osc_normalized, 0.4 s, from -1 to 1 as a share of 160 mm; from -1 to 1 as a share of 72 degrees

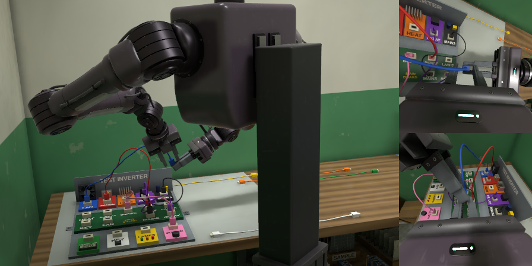R 396 -121 1009, 49 72 -50, 83 -56 1, 11. L 401 -105 1034, 20 -52 -83, -53 -77 35, 34. Base. Camera -612 840 1442, 66 -71 -23, -74 -67 -5

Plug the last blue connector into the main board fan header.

[0.001, 0.002, 0.001, 0.002, 0.001, 0.001, 0.46, 0.000, 0.000, 0.000, 0.000, 0.000, 0.000, 1.00, 0.000, 0.000, 0.000]
